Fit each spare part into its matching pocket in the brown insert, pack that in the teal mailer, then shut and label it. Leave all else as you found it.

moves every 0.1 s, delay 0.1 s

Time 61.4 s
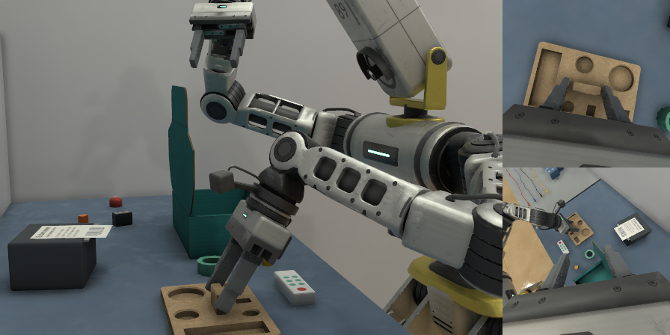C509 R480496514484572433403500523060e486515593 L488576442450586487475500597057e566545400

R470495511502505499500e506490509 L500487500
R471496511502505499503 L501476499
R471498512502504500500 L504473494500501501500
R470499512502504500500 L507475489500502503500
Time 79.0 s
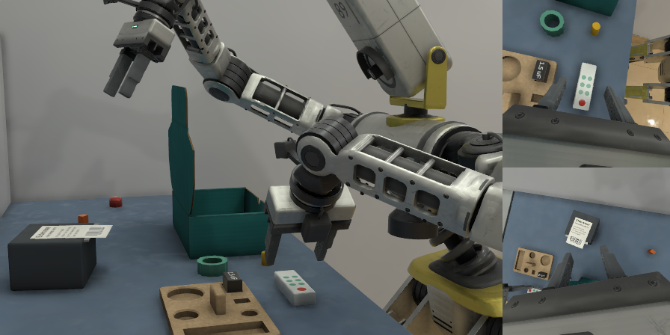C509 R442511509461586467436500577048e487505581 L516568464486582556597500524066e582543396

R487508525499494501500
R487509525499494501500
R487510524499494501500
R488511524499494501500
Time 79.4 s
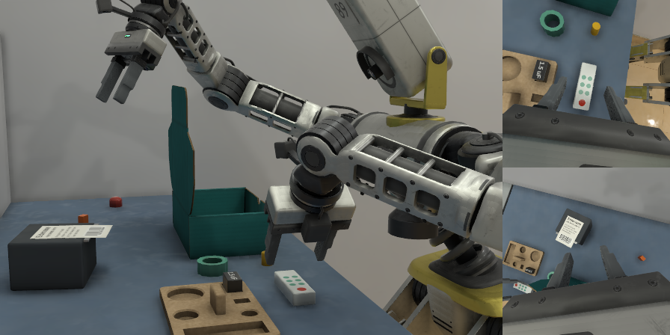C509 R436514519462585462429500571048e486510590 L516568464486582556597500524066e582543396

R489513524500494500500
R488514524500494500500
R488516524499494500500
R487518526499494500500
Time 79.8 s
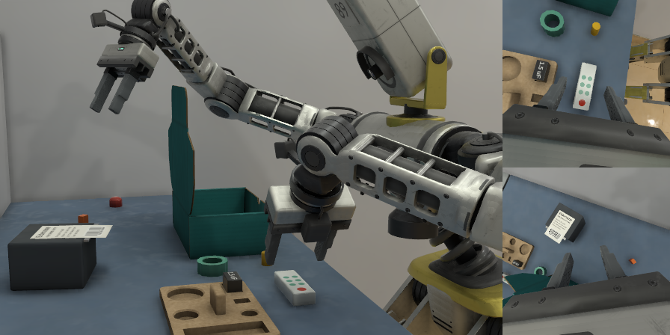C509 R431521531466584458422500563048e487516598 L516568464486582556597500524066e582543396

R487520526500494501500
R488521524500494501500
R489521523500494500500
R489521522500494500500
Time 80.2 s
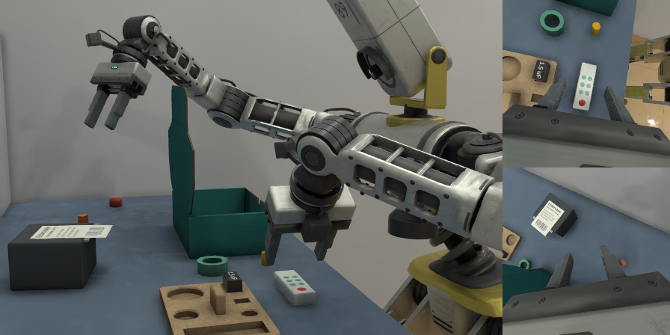C509 R426529540469584455418500557048e488522606 L516568464486582556597500524066e582543396

R490522521499494500500
R489524521499494500500
R488527522500494500500
R488528521500493500500
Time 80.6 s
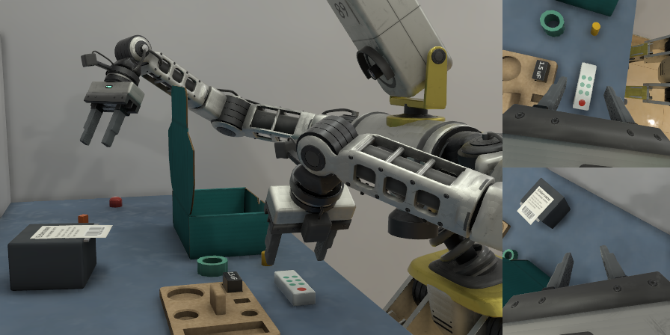C509 R422539549473583452413500549048e490528610 L516568464486582556597500524066e582543396

R489527520500493500500
R490527517499494501500
R490528516499494501500
R489533517500493500500
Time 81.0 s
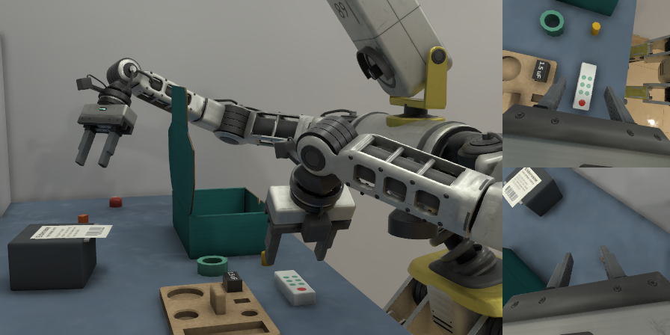C509 R417551557477583448408500540048e490533613 L516568464486582556597500524066e582543396

R488537517500492500500
R488538515499492500500
R489533512499492501500
R494520507
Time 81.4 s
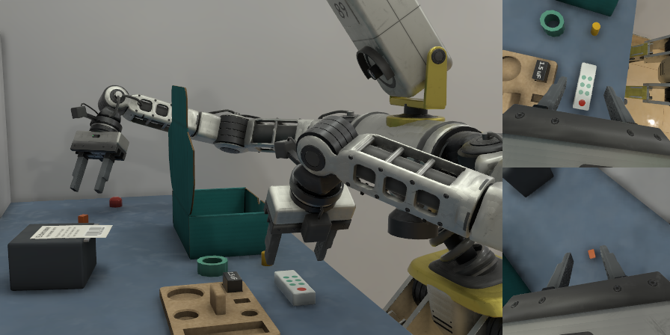C509 R412566564484582445404500529048e489539611 L516568464486582556597500524066e582543396

hold
R500500501500500500500
hold
hold
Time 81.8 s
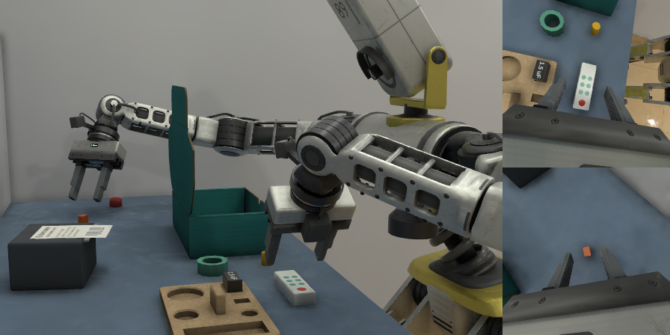C509 R412568564484582445404500527048e489539610 L516568464486582556597500524066e582543396

R500499499
hold
hold
R500499500
hold
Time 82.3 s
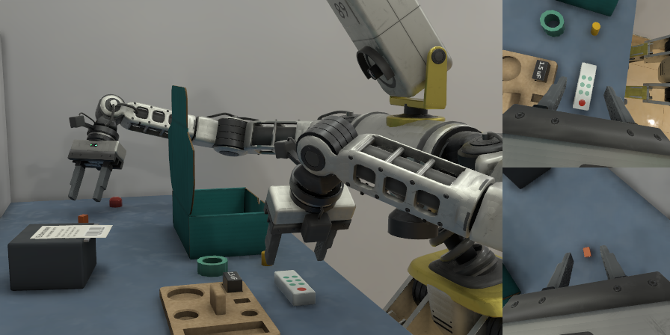C509 R412568564484582445404500527048e489539610 L516568464486582556597500524066e582543396

hold
hold
L500511505500500500485
L500523509500500500479
L500526507
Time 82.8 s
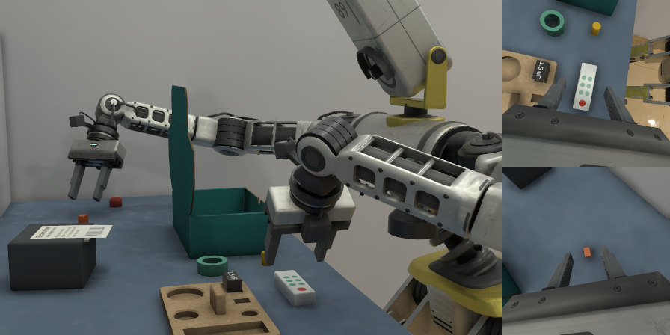C509 R412568564484582445404500527048e489539610 L516571465486582556597500524045e582544396

L499521503
L500513501
hold
hold
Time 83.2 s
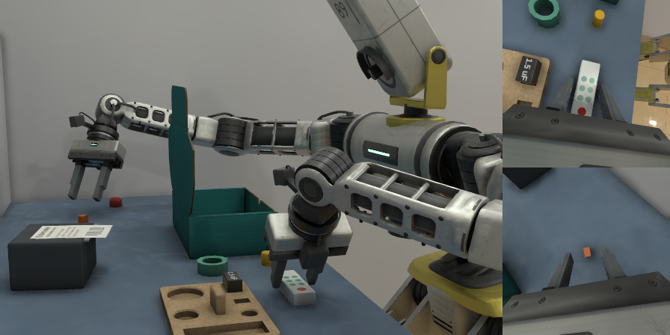C509 R412568564484582445404500527048e489539610 L516579467486582556597500524045e583546396

L500499499500500501460
L500500499500500501460
L500500500500500500490
L500500501500500499490
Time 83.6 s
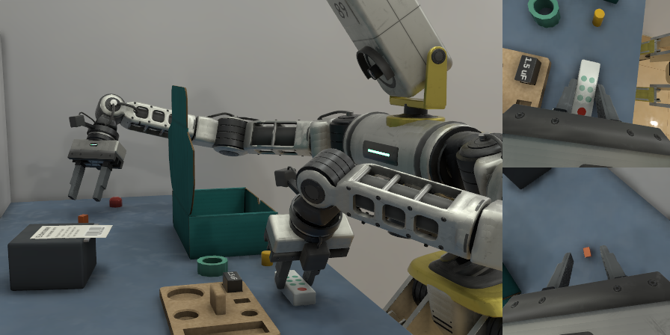C509 R412568564484582445404500527048e489539610 L516578466486582556597500524033e583546396

L499500500500500500490
L500500500
hold
hold
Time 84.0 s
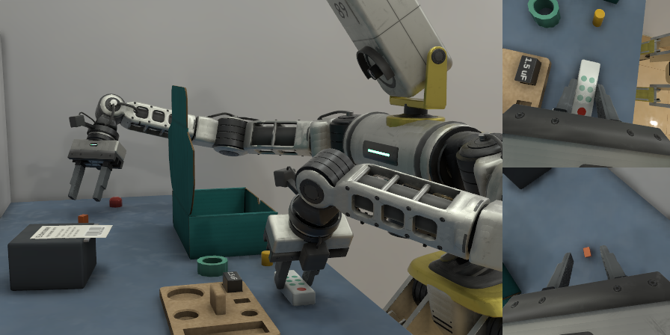C509 R412568564484582445404500527048e489539610 L516578466486582556597500524033e583546396

hold
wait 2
L499487498500498500500
L499476496499495499500
L500478493499491499500
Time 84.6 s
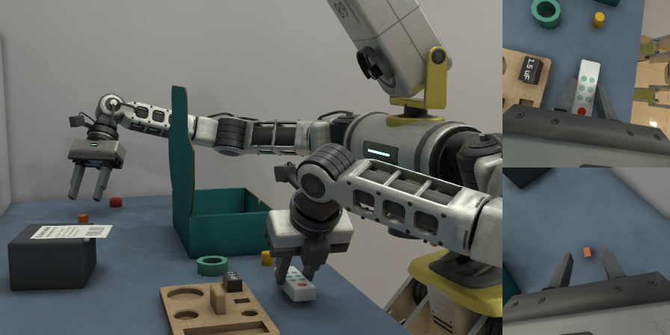C509 R412568564484582445404500528048e489539610 L516573466484582555596500528033e583544396

L500487490498488499500
L500491487498486500500
L499492487498486500500
L500492486499485499500
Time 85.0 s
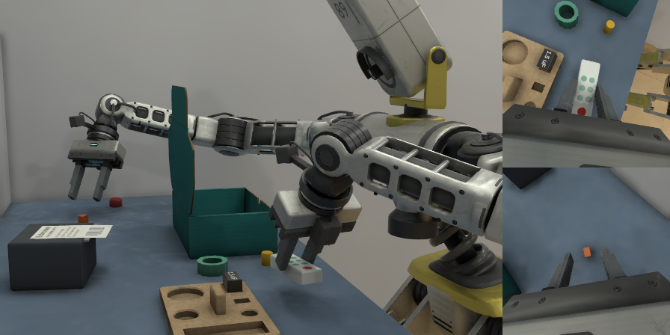C509 R412568564484582445404500527048e489539610 L516569461475584548589500545033e588541396

L499492485500484499500
L499492485500485500500
L499493485500486500500
L499493485500486500500
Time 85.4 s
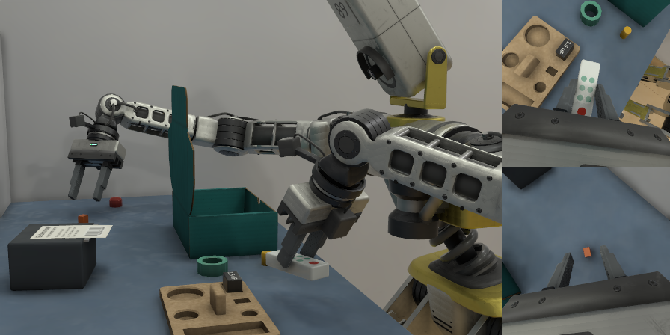C509 R412568564484582445404500527048e489539610 L515566454466584542577500564033e594539396

L498493485500486500500
L497493485500486500500
L496493486500487501500
L495494485500487501500
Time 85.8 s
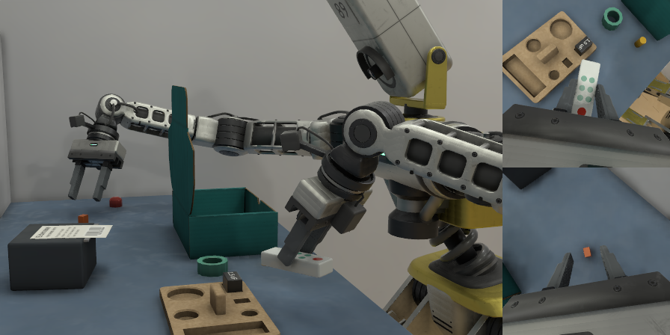C509 R412568564484582445404500527048e489539610 L514562447456584533560500580033e598537396

L495494486500486500500
L495495486500486500500
L494495486500487501500
L493496486500487501500
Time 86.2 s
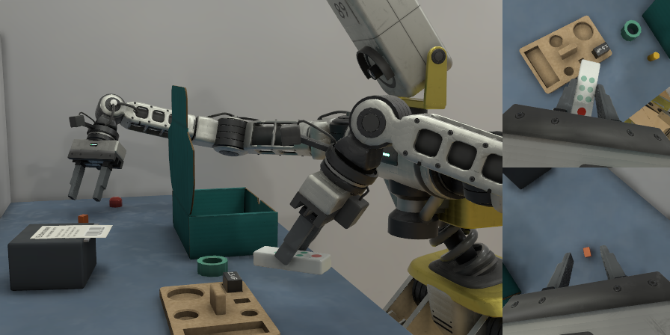C509 R412568564484582445404500527048e489539610 L512560442451583525546500589033e599537396

L493496486500487500500
L493497487500487500500
L492497487500486501500
L491499487500486501500
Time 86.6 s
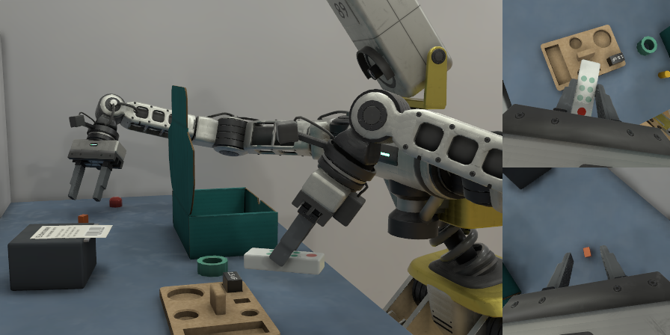C509 R412568564484582445404500527048e489539610 L508559436446583514524500597033e598537396

L491500488500487500500
L491502489500487500500
L491504490500487501500
L492507490500487501500
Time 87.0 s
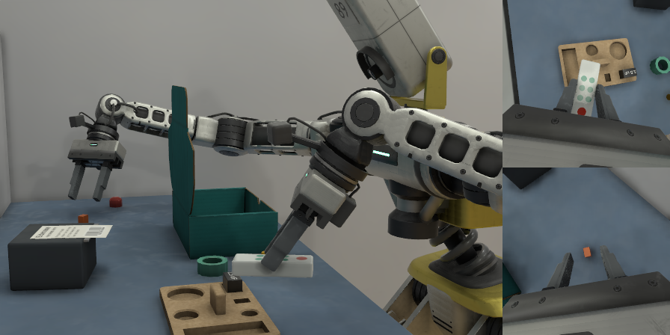C509 R412568564484582445404500528048e489539610 L505560431444583504508500600033e595538396

L492509491500487501500
L491511492500487501500e493501499
L490515493500487501500
L490521494500486501500
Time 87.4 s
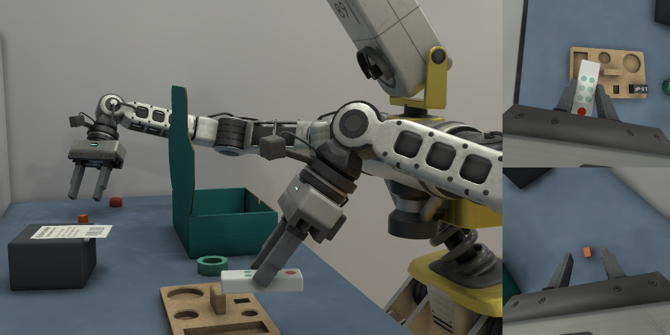C509 R412568564484582445404500528048e489539610 L500566427443582492486500599033e592538395

L491525495500487500500
L494516497500492500500
hold
L500500500
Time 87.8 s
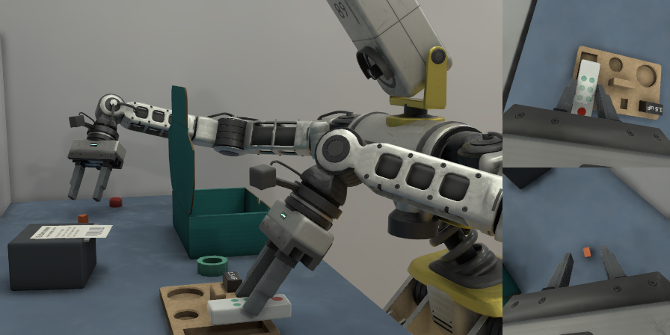C509 R412568564484582445404500528048e489539610 L498571426444582487476500597033e589541396

hold
L498501499
L490503496505499500500
L481505494509499499500
L483506494508500499500
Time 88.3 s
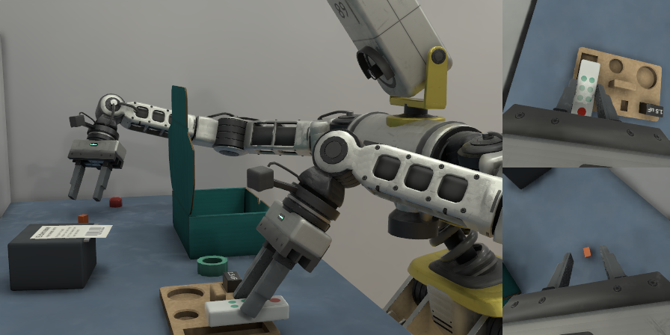C509 R412568564484582445404500528048e489539610 L494573425445583492475493597033e587542396

L490506496503500500500
L496506497499500501500
L497505498496500501500
L499505500493500500500
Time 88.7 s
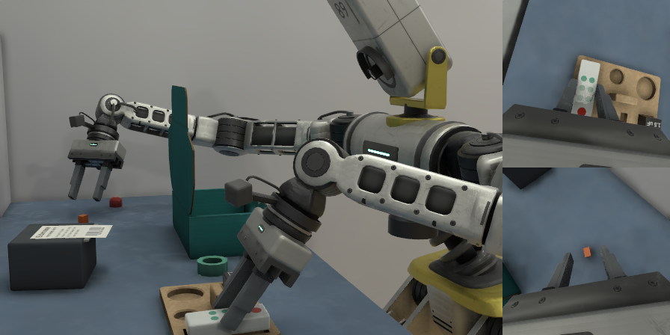C509 R412568564484582445404500527048e489539610 L491575424445583493475492597033e585543396

L500505502492500500500
hold
hold
hold
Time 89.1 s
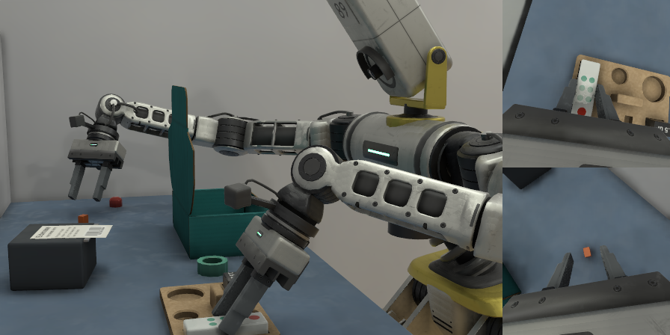C509 R412568564484582445404500528048e489539610 L491577424445582486475500597033e583544396

R499512495500500500483 L501501500
R499523490500501500477 L501503500500500500511
R499526491
R499521496 L500501500
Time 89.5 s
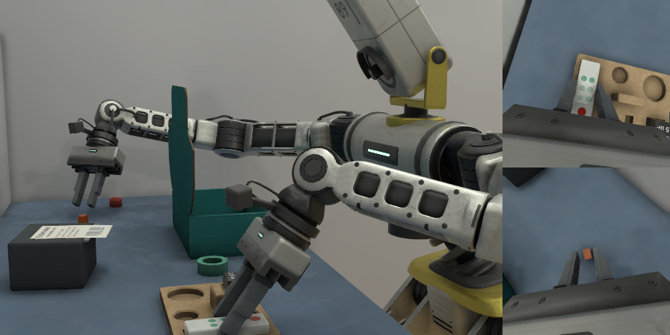C509 R412574561484582445404500528025e489542610 L491577424445582486475500597044e584544396

R500513499
hold
hold
R500500500500500500475
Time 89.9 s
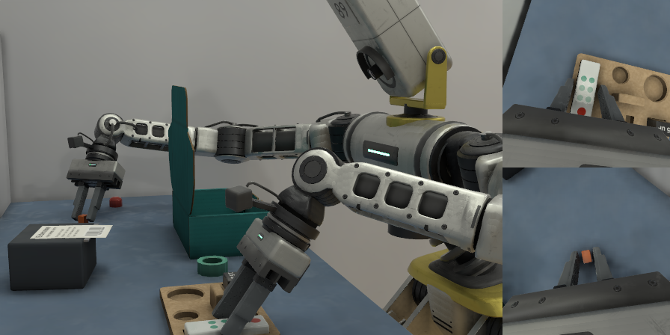C509 R411578561484582445404500528025e489544610 L491577424445582486475500597044e584544396

hold
hold
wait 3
L500499500
L500488500
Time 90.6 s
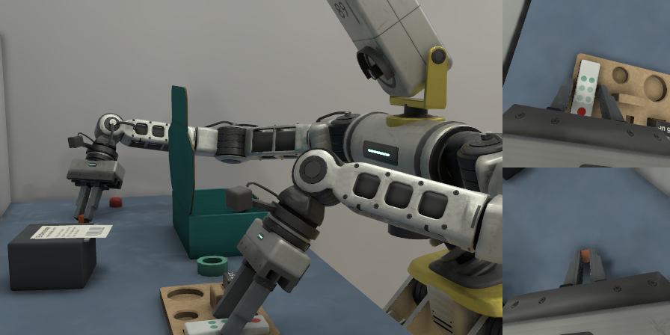C509 R411578561484582445404500528013e489544610 L491577424445582486475500597044e584544396

L499476500499501501500
L498472499499502502500
L497473499499503503500
L496475500500504503500
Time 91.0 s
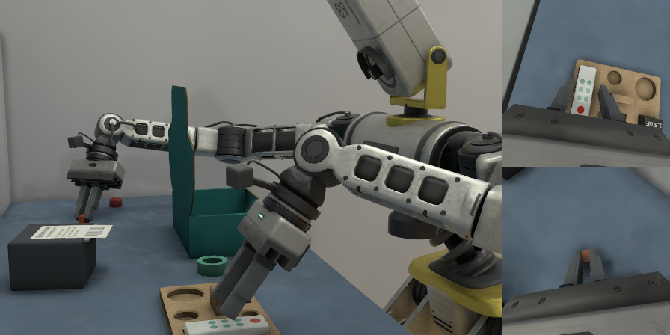C509 R411578561484582445404500528013e489544610 L491568424443581486477500597044e583541396

L495476502500505503500
L495478504500504503500e496493500
L494477505499503503500e494492500
L494477506499503503500
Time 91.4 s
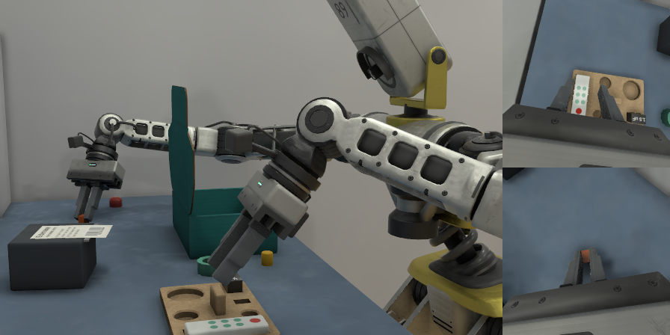C509 R411578561484582445404500528013e489544610 L489557425438578490484500599044e581539396

L493478506500503502500
L493479505500502503500
L493478506499502504500
L494478506499503504500
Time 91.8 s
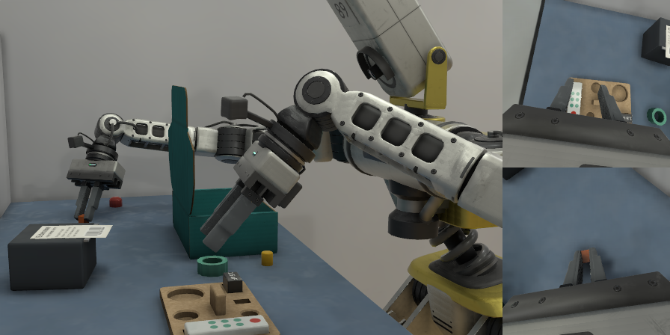C509 R411578561484582445404500528013e489544610 L486549427435575492487500599044e577537397

L493478506500503504500
L493477506500504504500
L494477508500504503500
L496485505500503502500
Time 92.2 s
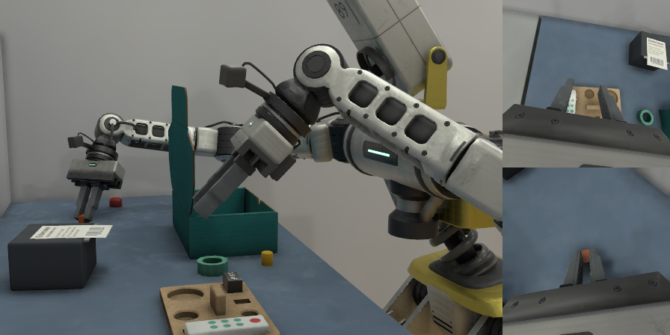C509 R411578561484582445404500528013e489544610 L483539430430572495492500600044e573534397

L498495502500501501500
hold
hold
hold
hold
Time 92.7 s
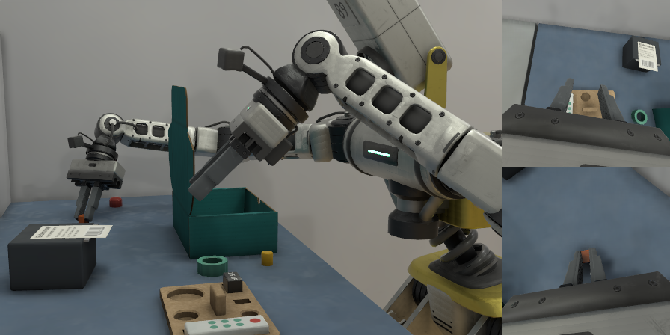C509 R411578561484582445404500528013e489544610 L483536431429571496494500600044e572534398

R500501501
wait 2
R499488501500501500500
R498476502500502500500
R496472503499506500500
R494476505498509501500
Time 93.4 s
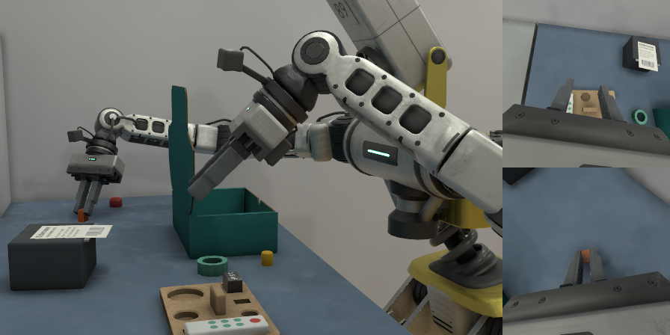C509 R411572562482582445405500531013e489541610 L483536431429571496494500600044e572534398

R492479506497510501500
R492480506497511501500
R492480506497511501500
R493480507498511502500
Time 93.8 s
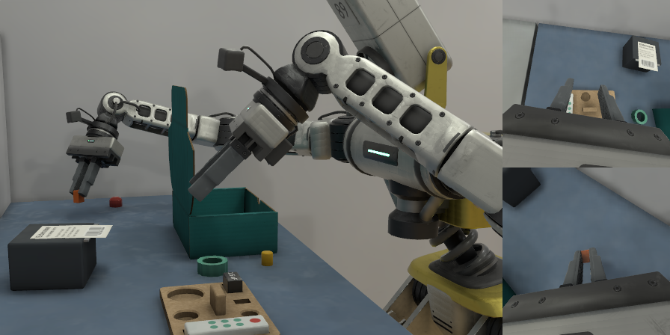C509 R408563564473579446411500545013e490538612 L483536431429571496494500600044e572534398

R492480507498512502500
R492479507497512502500
R492479507497512502500
R492479508498512502500
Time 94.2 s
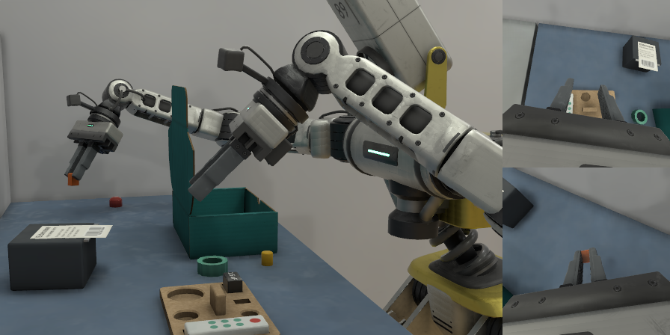C509 R405554567462576448420500560013e491536614 L483536431429571496494500600044e572534398

R492479507498511502500
R492480507498511502500
R492481507498511502500
R493481508498511502500
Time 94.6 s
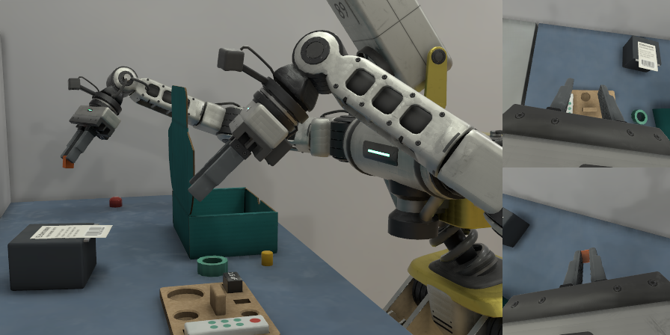C509 R401546570451574453431500572013e492533615 L483536431429571496494500600044e572534398

R492479508498512502500
R492479508498512502500
R495486505499508502500
R498495502
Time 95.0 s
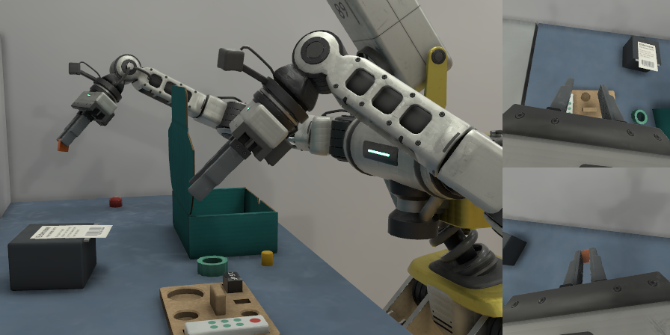C509 R398537574441571461444500583013e492530615 L483536431429571496494500600044e572534398

hold
hold
L500499500
R500496500e501494501 L500496500e501495500
